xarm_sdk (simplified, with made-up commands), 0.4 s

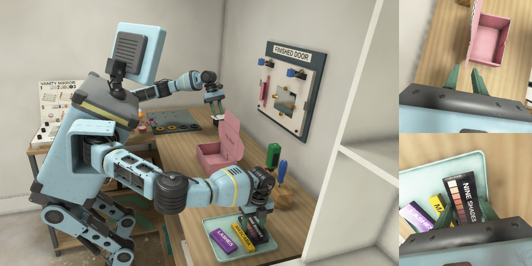R 599 -449 842, -1 0 -100, 100 9 -1, 58. L 630 187 1040, 19 -46 -87, -98 -14 -15, 29. Base. Camera 236 -1100 1549, 20 88 -43, 98 -20 4
right.set_servo_cartesian([599.1, -448.9, 842.1, -179.4, 0.0, 95.2])
right.set_gripper_position(445)
left.set_servo_cartesian([630.1, 186.8, 1039.9, -170.3, -28.2, -86.7])
left.set_gripper_position(226)
base.move(0.0, 0.0, 0.0)

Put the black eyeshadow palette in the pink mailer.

right.set_servo_cartesian([599.9, -441.2, 907.0, -179.5, 0.0, 95.2])
right.set_gripper_position(423)
left.set_servo_cartesian([630.0, 186.9, 1039.9, -170.3, -28.2, -86.7])
